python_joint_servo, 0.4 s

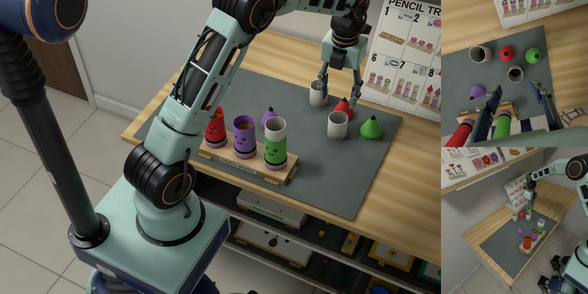R joints 18 38 0 85 0 58 -18, 561 -167 154, -2 1 -100, 1 -100 -1, 68. Torso joints 340. Base. Camera -486 -511 1189, 55 38 -74, 50 -86 -8
arm.servo_j([0.306, 0.664, 0.001, 1.484, 0.003, 1.012, -0.312])
arm.gripper.move(0.068)
torso.move(0.340)
base.move(0.000, 0.000, 0.000)

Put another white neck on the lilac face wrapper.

arm.servo_j([0.305, 0.723, 0.000, 1.488, 0.000, 0.934, -0.311])
